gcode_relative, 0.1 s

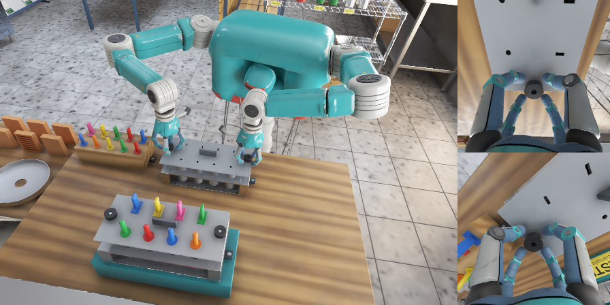R 451 -208 117, 0 1 -100, 94 35 1, 39, tips 0 -26 123, 26 0 123, 0 26 123, -27 0 123. L 392 54 118, 0 1 -100, -52 -86 -1, 39, tips 0 26 123, 26 0 123, 0 -26 123, -26 0 123. Camera 1059 209 810, -67 -23 -70, -36 93 5

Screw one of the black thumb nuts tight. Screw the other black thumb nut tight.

T1 G91 G1 X0.0 Y0.0 Z0.0 A0.0 B0.0 C11.4 S39.5
T2 G91 G1 X0.0 Y0.0 Z0.0 A0.0 B0.1 C11.7 S39.9
